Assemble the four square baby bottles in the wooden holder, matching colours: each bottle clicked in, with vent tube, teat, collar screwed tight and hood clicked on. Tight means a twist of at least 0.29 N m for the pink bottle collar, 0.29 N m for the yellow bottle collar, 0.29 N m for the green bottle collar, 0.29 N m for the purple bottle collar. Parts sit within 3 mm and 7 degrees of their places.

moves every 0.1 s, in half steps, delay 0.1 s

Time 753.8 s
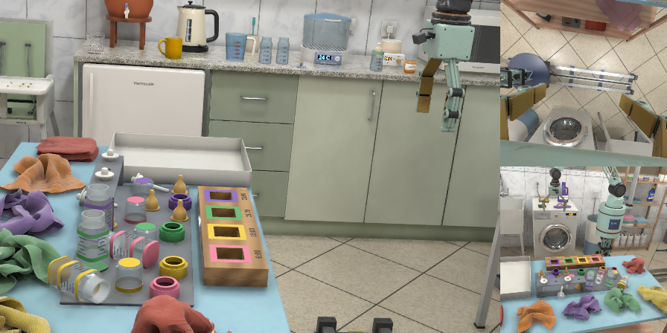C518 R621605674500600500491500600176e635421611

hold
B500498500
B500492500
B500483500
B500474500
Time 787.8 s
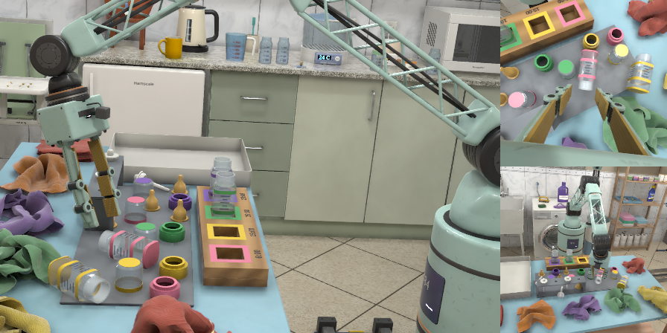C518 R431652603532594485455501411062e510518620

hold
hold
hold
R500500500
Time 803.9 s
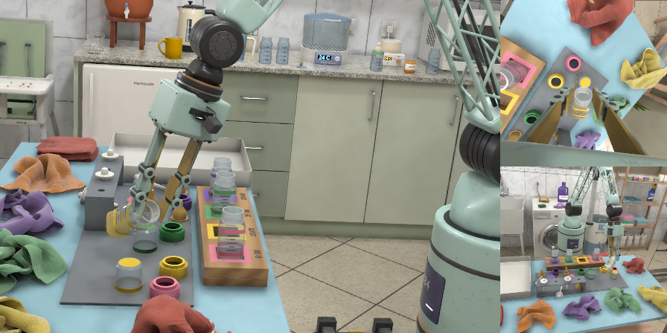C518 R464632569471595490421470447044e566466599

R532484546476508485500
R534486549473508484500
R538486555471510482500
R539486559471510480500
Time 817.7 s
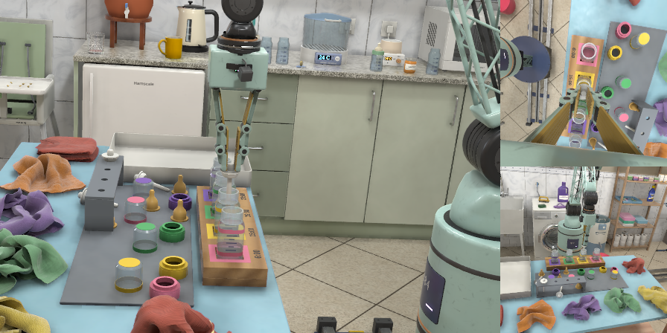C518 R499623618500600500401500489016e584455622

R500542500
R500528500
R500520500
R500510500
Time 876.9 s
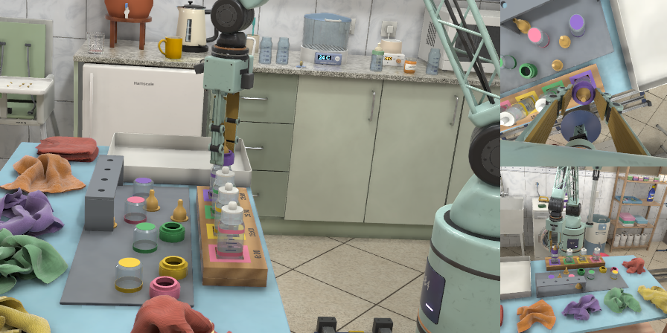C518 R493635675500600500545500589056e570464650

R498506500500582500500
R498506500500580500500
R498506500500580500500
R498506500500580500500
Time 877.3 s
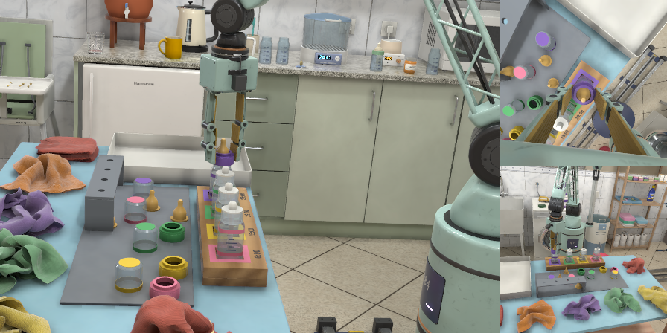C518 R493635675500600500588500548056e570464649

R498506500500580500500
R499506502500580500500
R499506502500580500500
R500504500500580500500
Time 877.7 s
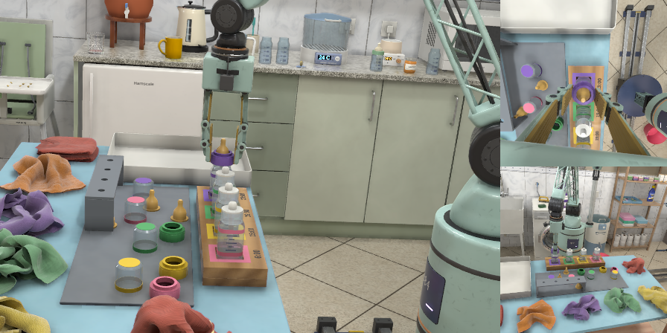C518 R493635675500600500599500489056e570464650

R500504500500580500500
R500504500500580500500
R500504502500582500500
R500504502500580500500
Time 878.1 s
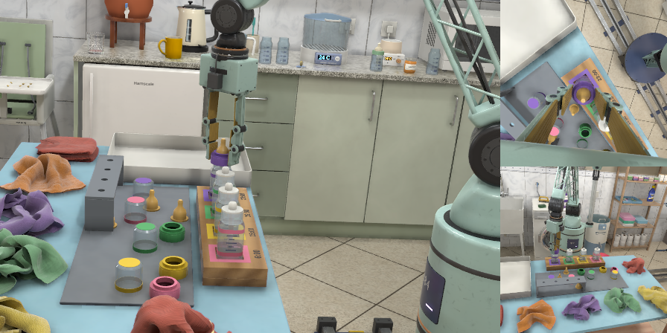C518 R493635675500600500576500435056e570464649

R500504500500580500500
R500504500500580500500
R500504500500580500500
R500504500500572500500
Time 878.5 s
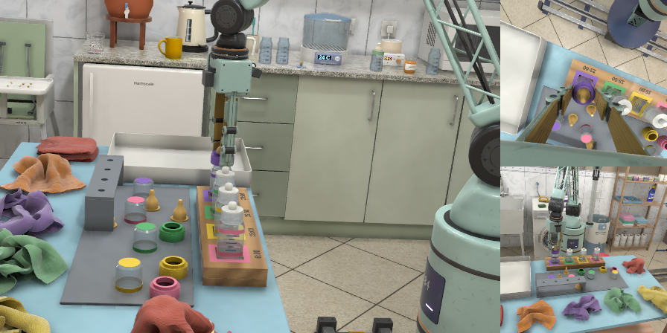C518 R493635675500600500525500403056e570464650

R500504500500560500500
R500502500500536500500
hold
hold
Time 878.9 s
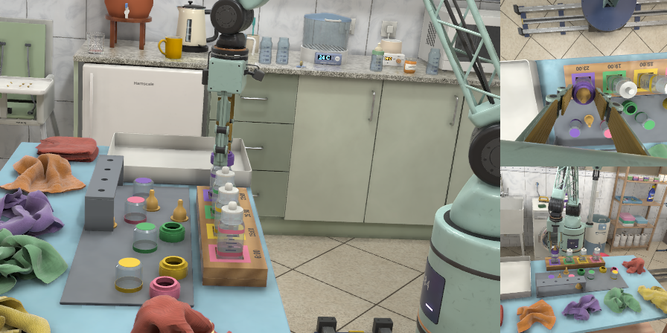C518 R493635675500600500489500401056e570464650

R500502500500500500512
hold
hold
hold
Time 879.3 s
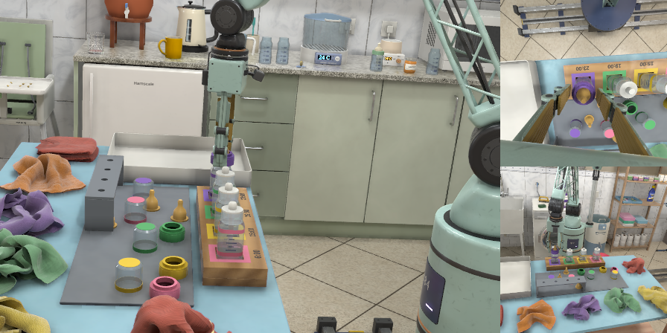C518 R493636675500600500489500401068e570465650

R500500500500496500500
R500500500500474500500
R500500500500450500500
R500500500500432500500
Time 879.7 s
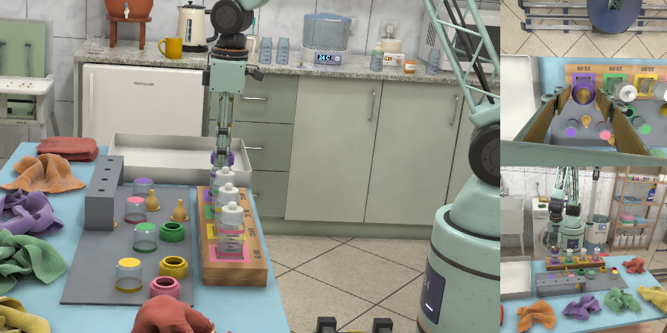C518 R493636675500600500503500400068e570465650

R500500500500424500500
R500500500500420500500
R500500500500420500500
R500500500500420500500
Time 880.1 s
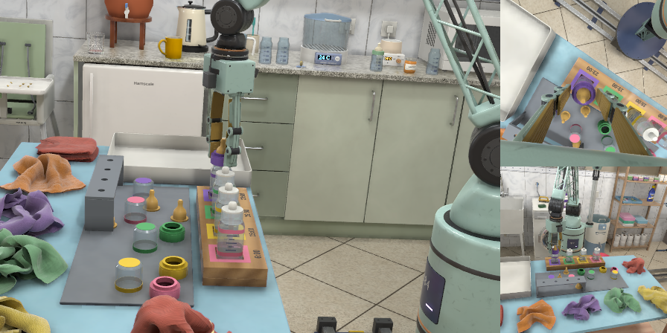C518 R493636675500600500558500418068e570465650

R500500500500420500500
R500500500500420500500
R500500500500420500500
R500500502500420500500
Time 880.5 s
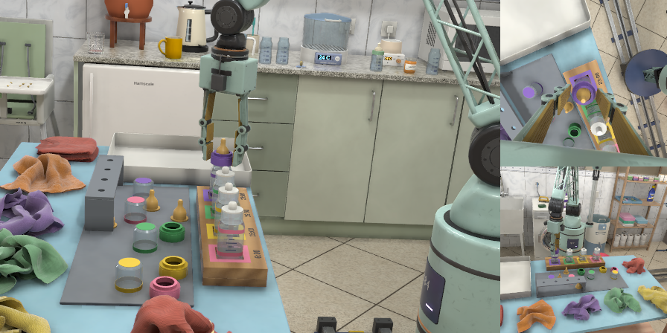C518 R493636675500600500594500467068e570465650

R500500502500420500500
R500500500500420500500
R500500498500422500500
R500500500500422500500
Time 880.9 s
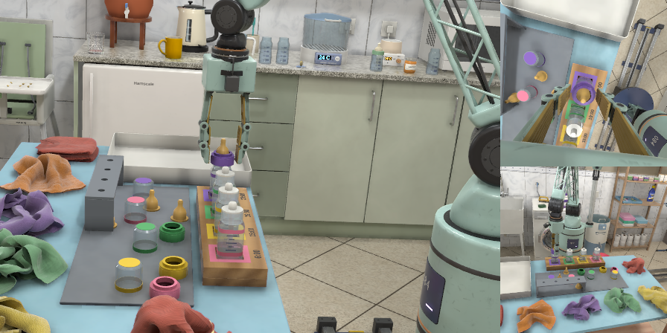C518 R493635675500600500596500527068e570464650

R500500500500420500500
R500500500500420500500
R500500500500420500500
R500500500500420500500
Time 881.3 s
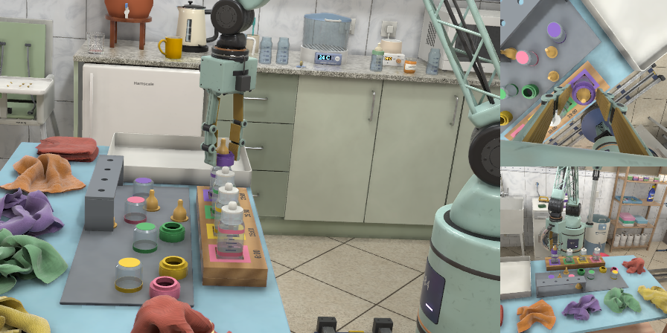C518 R493635675500600500563500578068e570465650

R500500500500420500500
R500500500500422500500
R500502500500420500500
R500502500500420500500
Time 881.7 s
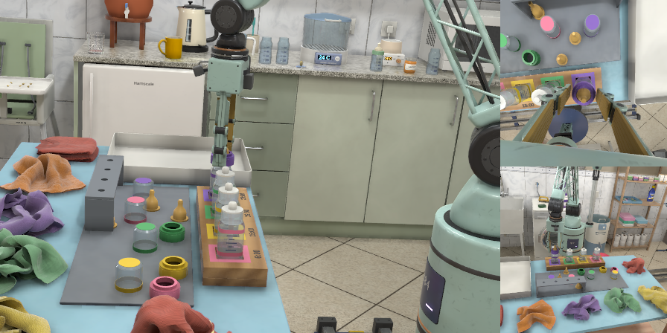C518 R493635675500600499507501600068e570465650

R500500500500420500500
R500498500500420502500
R500500500500420502500
R500500500500422500500
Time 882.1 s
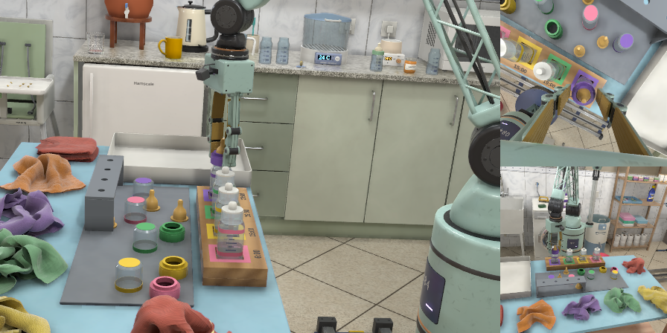C518 R493636675500600499448500585068e570465650

R500500500502422500500
R500500500500422500500
R500500500500428500500
R500500502500438500500
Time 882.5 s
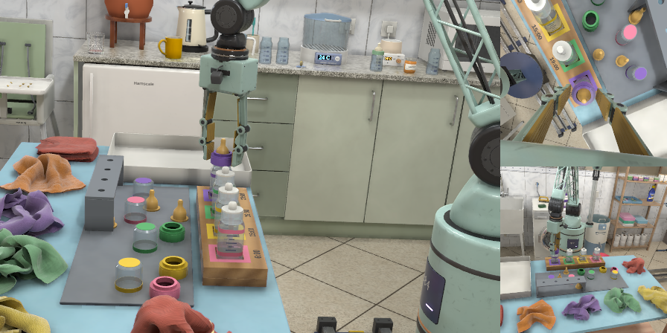C518 R493636675500600500409500541068e570465650

R500500500500464500500
hold
R500500500500500500500
R502500500500500500486
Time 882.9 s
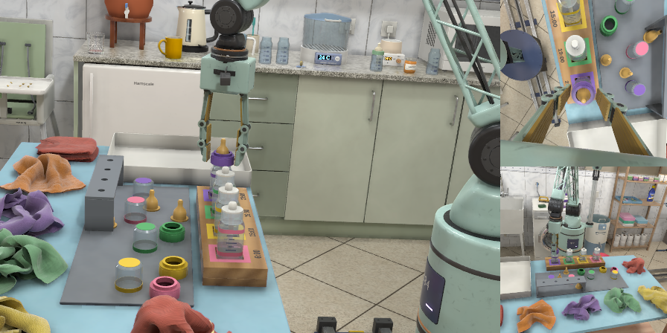C518 R493636675500600500402500520068e569465650

R500500500
hold
hold
hold
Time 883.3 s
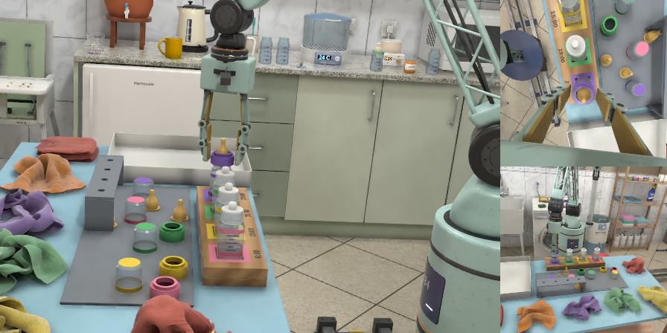C518 R493636675500600500402500520068e569465650

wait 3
R500500500500500500496
R500502500
R500504500500504500500
R500504500500526500500
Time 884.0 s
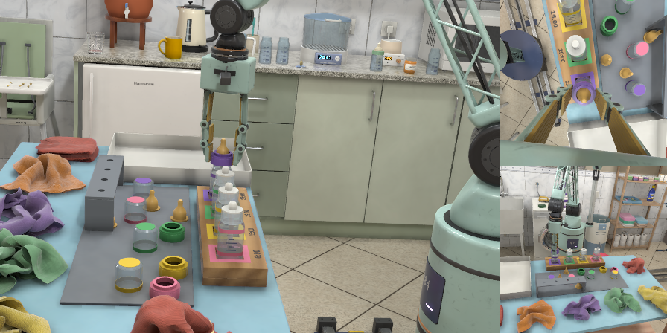C518 R493636675500600500402500520057e569465650

R500504500500550500500
R500504500500568500500
R500504500500578500500
R500504500500582500500
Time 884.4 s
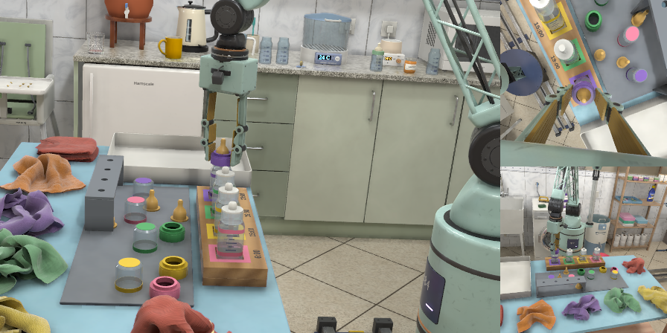C518 R493636675500600500414500550057e569465650

R500504500500582500500
R498504500500582500500
R498504500500580500500
R498504500500580500500
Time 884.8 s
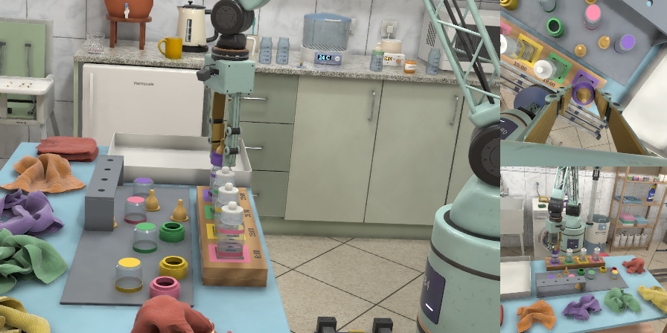C518 R493636675500600500459500591057e569465650

R500504500500582500500
R498504500500582500500
R498504500500582500500
R498502500500582500500
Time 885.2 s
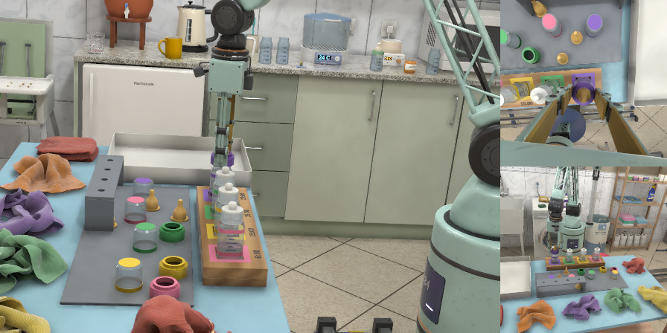C518 R493636675500600500519500598057e569465650

R498502500500582500500
R498502500500580500500
R498502500500580500500
R500502500500582500500
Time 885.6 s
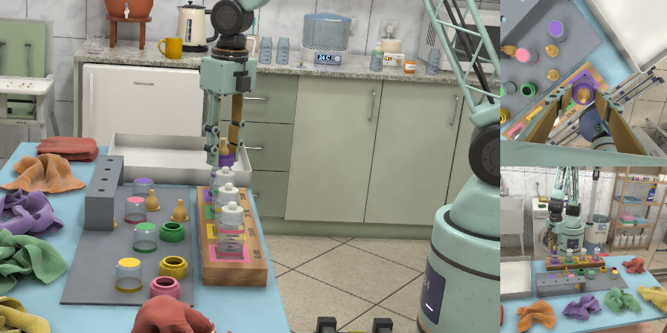C518 R493636675500600500572500570057e569465650

R500502500500582500500
R498502500500582500500
R498502500500580500500
R500502500500580500500
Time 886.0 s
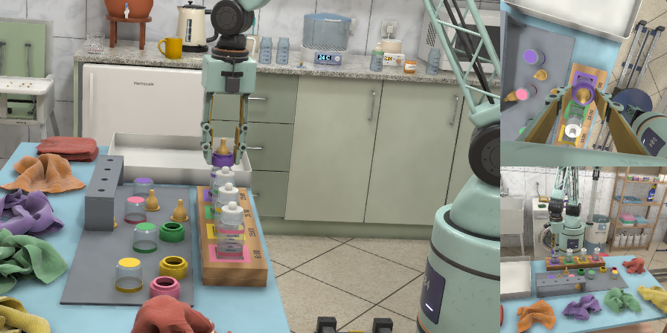C518 R493636675500600500599500515057e569465650

R500500500500580500500
R500500500500570500500
R500500500500554500500
R500500500500534500500
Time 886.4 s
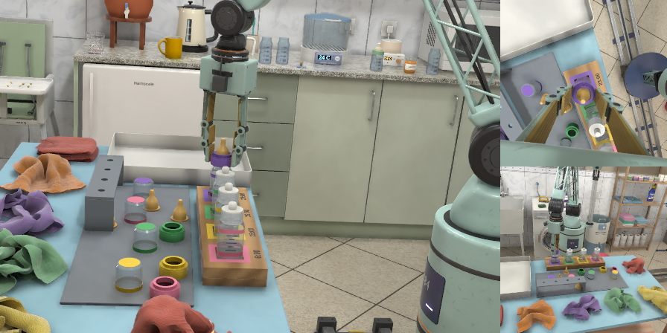C518 R493636675500600500591500459057e569465650

hold
R500500502500506500500
hold
R500500500500504500514
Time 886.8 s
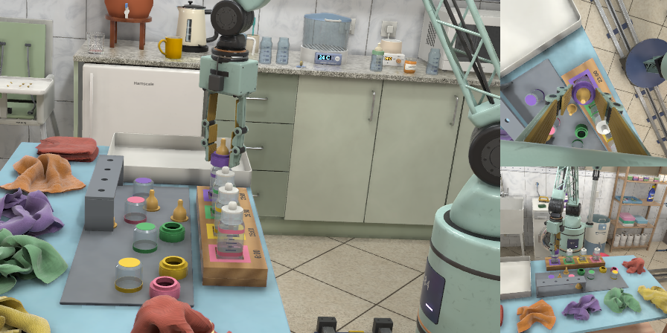C518 R493636675500600500585500447058e569465650

hold
hold
hold
hold
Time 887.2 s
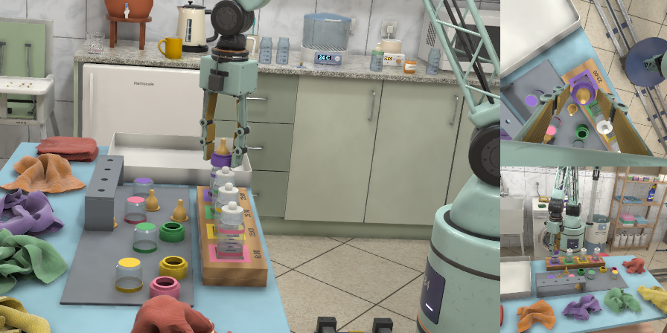C518 R493636675500600500584500446072e569465650

hold
R500488500
R498472500
R497454497
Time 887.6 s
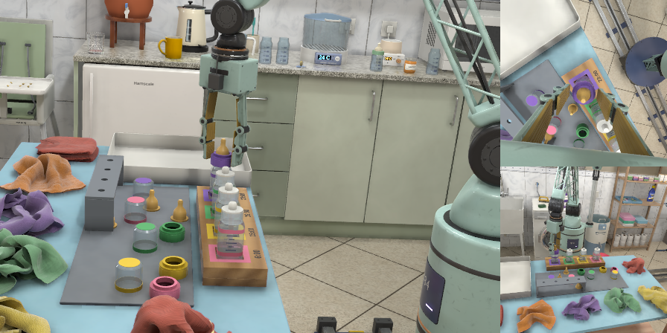C518 R493634675500600500584500445072e570464649

R487448491500502500478
R468458471500506498500
R445482450500510498500
R431514436500512500500
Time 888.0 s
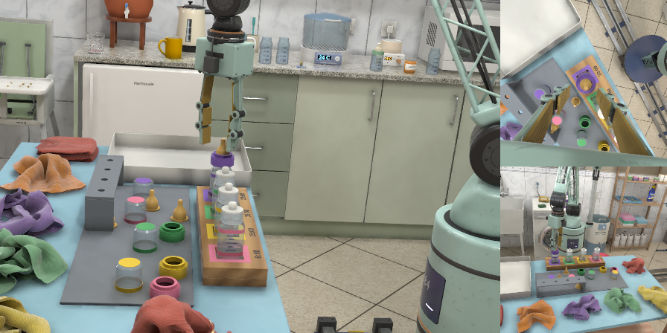C518 R488625670500600500582500443064e574462646

R429538437500514500500
R435562442498514500500
R447578451499514502500
R463584466499512504500
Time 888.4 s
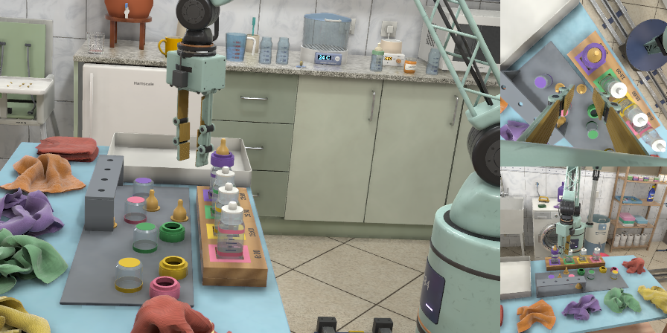C518 R474634657502600501575499434050e560469641

R476584479499510504500
R489564490
R497540497499504502500
R502518500
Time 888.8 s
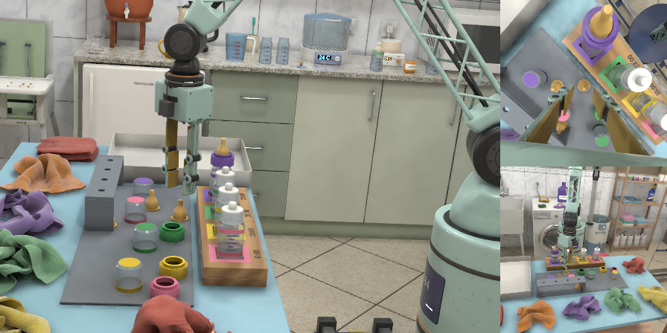C518 R469650653501600501571500430050e548477640

R502508500499500502500
hold
hold
R500508500
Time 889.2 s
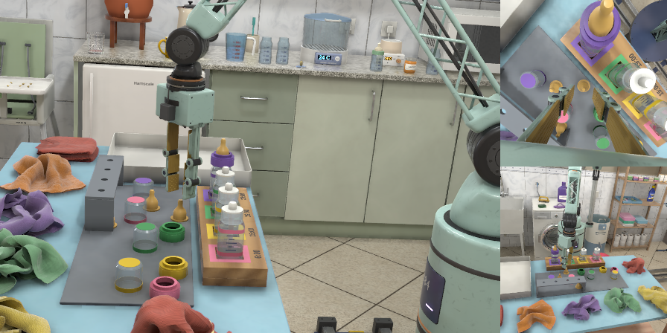C518 R470651653500600500571500429050e547478641

R500518500
R502536500
R502548501
R502550501
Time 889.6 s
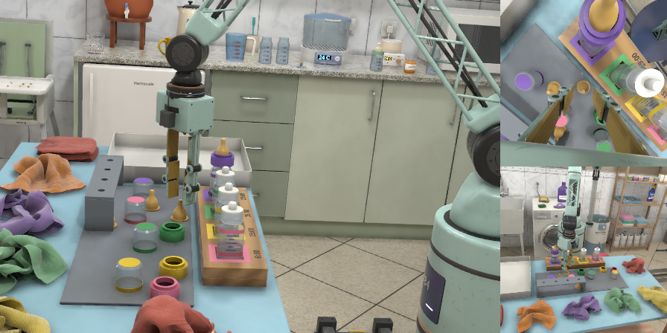C518 R470657653500600500571500429050e544480641

R502544500
R500532498
R498520500
R500508500
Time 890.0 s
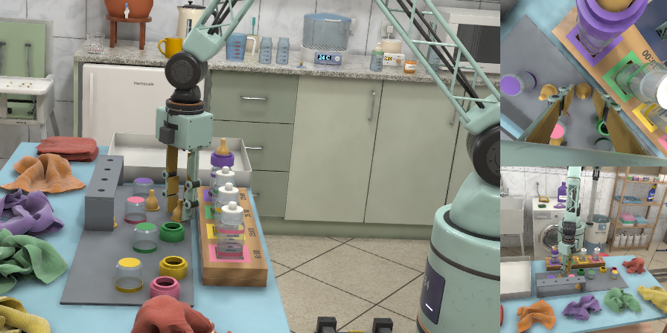C518 R470665653500600500571500429050e539485642

hold
hold
R500498500500500500480
hold
R500500500
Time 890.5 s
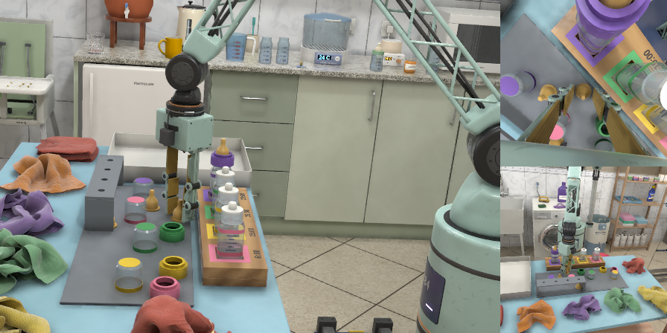C518 R470666653500600500571500429050e538486642

hold
hold
hold
R500490500500500500497
R500474500500498500500
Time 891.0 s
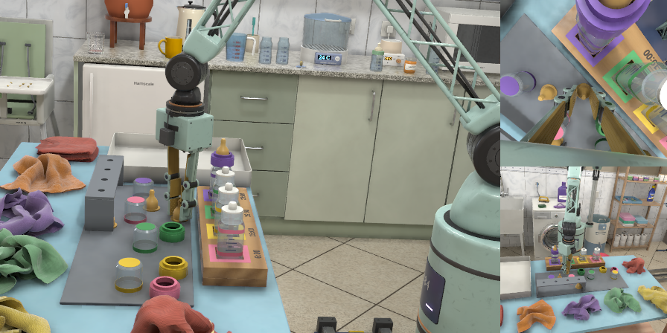C518 R470666653500600500571500429032e538486642

R503448497500490500500
R505428495500482500500
R513414487500474500500
R518414479500468500500
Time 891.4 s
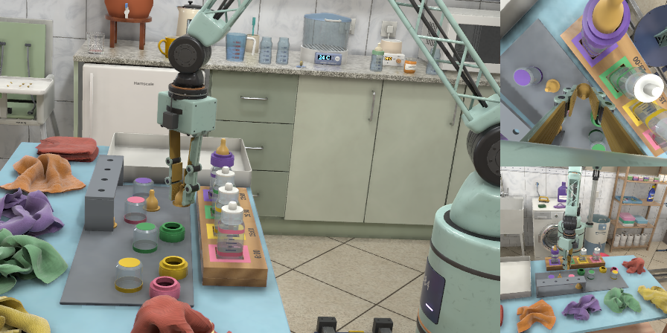C518 R471653652499600500577501437032e545480641

R524418470500464498500
R530424462500464498500
R536430454500464498500
R543436448500464498500
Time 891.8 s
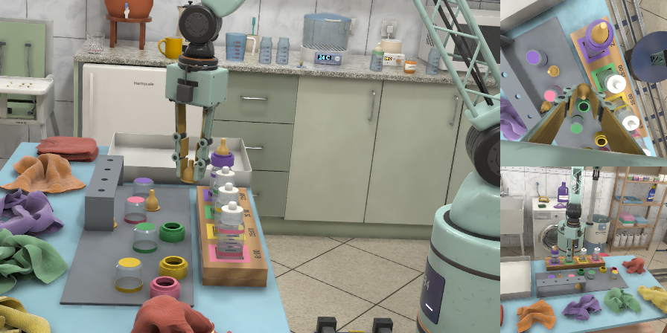C518 R477635645499600500591501459032e559469636

R546446442499464496500
R551454436499464496500
R554464434499464496500
R554476434497464497500
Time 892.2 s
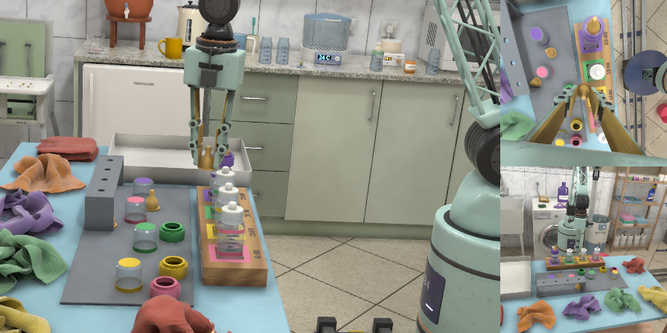C518 R487624633498600501599502486032e573460629

R552492436497468497500
R548506443497474497500
R532516461497484497500
R514520480497492497500
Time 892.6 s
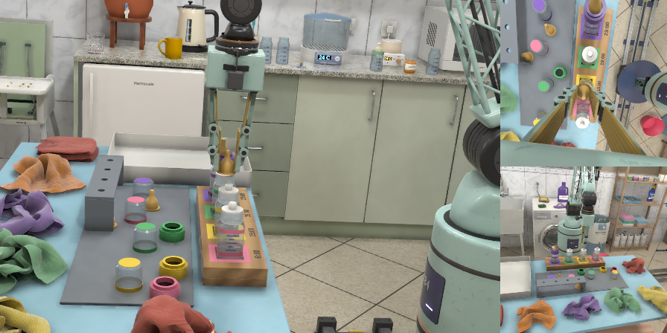C518 R498623620499600501600501508032e583456622

R504518493
hold
hold
hold
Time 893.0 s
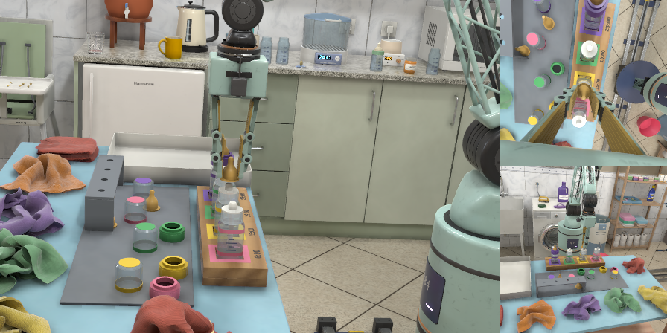C518 R499625618500600500600500510032e582457622

R500508500500500500500
R500516500
R500524500
R500526500
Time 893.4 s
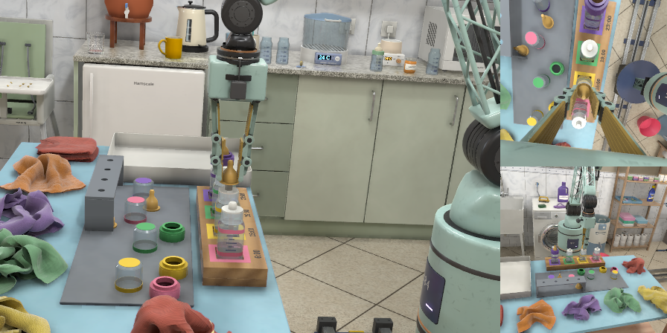C518 R499628618500600500600500510032e580457622

R500522500
R500514500
R500506500
hold
